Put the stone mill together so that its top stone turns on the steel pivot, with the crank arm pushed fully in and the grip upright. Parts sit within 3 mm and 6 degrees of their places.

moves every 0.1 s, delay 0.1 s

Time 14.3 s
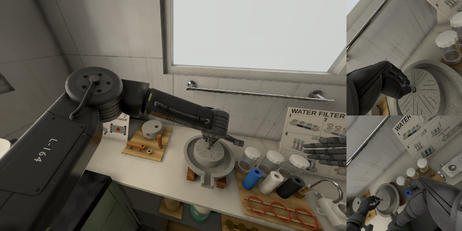C535 R588559298416540537553575540080t513490603i518589604m503590605r489590602l476588586e624563208 L540598335497600503456502410004t513469604i518454605m503452606r490459602l477457592e459530308

L499511499
L499512499
L499512499m500506497
L499509499
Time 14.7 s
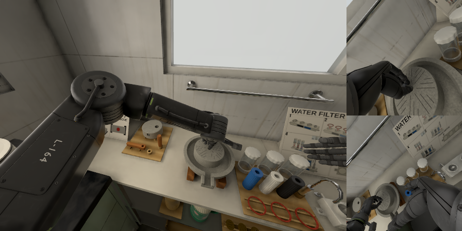C535 R588559298416540537553575540080t513490603i518589604m503590605r489590602l476588586e625563208 L540602335497600503456501410004t513469604i518454605m503452606r490459602l477457592e459532309

L499504499
hold
hold
Lt501492498i499504499m501504498
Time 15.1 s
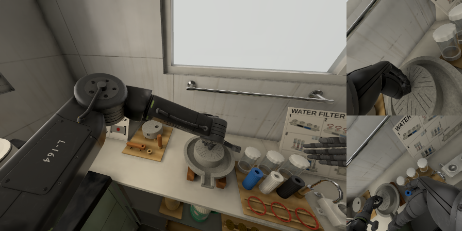C535 R588559298416540537553575540080t513490603i518589604m503590605r489590602l476588586e625563208 L540604335497600503456501410004t513469604i518454605m503453606r490459602l477457592e459534309

L499498499t500497499i500501499m500502499
Lt500501500i500499500m500499500r500499500l500499500
R497500501 L499497499t500501500i500499500m500499500r500498500l500498500
R485501509 L499497499t500502500i500498500m500498500r500497500l500497500
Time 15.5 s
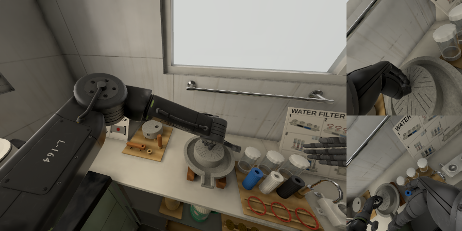C535 R588559298416540537553575540080t513490603i518589604m503590605r489590602l476588586e625563208 L540604335497600503456501410006t513471604i518453605m503452606r490458602l477457592e459533309

R472503520 L499495499t500502500i500498500m500498500r500497500l500497500
R462504527 L499490500t500505500i500493500m500494500r500493500l500494500
R459505530 L498484500t500510500i500489500m500489500r500483500l500485500
R458505530 L495475502499499499500t500509500i500489500m500490500r500486500l500487500e493487496
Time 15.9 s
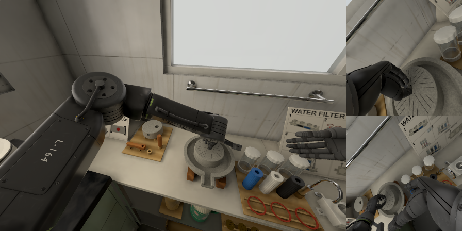C535 R579560305416540537553575540080t513490603i518589604m503590605r489590602l476588586e626560214 L540601335497600503456502410015t513475605i518448605m503447606r490452602l477451592e459533309

R458505530501501500500 L490469504498496497500r500489500e487485496
R457505530 L482473510495491493500t500503500l500494499e477490499
R457504531 L474482515493487489500m501499499e469499502
R457505531 L468490519491484487500e464505504
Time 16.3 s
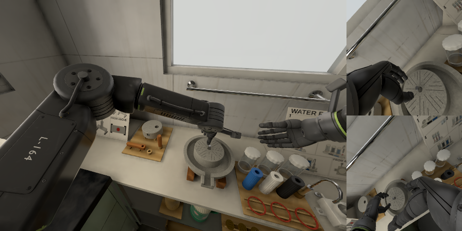C535 R565563316416540537553575540080t513490603i518589604m503590605r489590602l476588586e627556230 L537593337502600500462500408031t513482604i518439605m503439606r489438602l477438592e454529308

R458505531 L466494520490483487500l500499500e462507503
R458504531 L466494519490483487500
R459504530 L466494519491483486500
R458505530 L465494519491483486500
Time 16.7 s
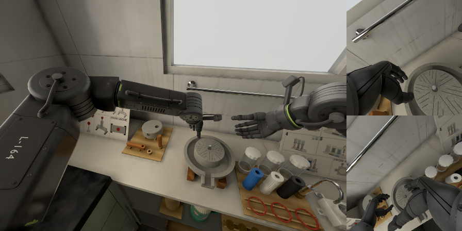C535 R551564327416540537553575540080t513490603i518589604m503590605r489590602l476588586e625551247 L526590344519598490481493402032t513483605i518439605m504438605r489438602l477436592e442530309

R458505530500501500500 L465495519491482486500
R458505531 L465495519490482487500
R458505531 L466494519490483487500e469509495
R458505531 L466494519491483487500e470509494
